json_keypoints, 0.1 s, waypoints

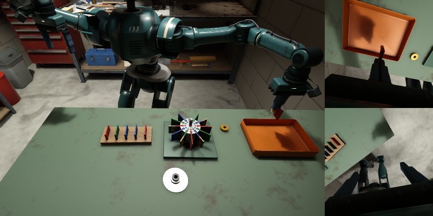R 344 -157 309, 0 0 -100, 0 -100 0, 110. L 153 710 140, -1 -1 -100, 40 -92 1, 3. Base. Camera 801 503 598, -67 -30 -67, -41 91 0
{"right": {"points": [344.3, -157.3, 429.1, 344.4, -92.2, 309.1, 344.3, -222.2, 309.0]}, "left": {"points": [154.4, 711.1, 260.1, 158.0, 699.1, 140.2, 149.0, 720.0, 140.0]}, "base": [0.0, 0.0, 0.000]}

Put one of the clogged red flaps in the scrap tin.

{"right": {"points": [343.8, -157.3, 429.2, 343.9, -92.3, 309.2, 343.8, -222.3, 309.2]}, "left": {"points": [146.9, 726.8, 222.1, 151.2, 717.2, 102.2, 143.5, 735.6, 102.1]}, "base": [-0.1, -0.1, 0.000]}
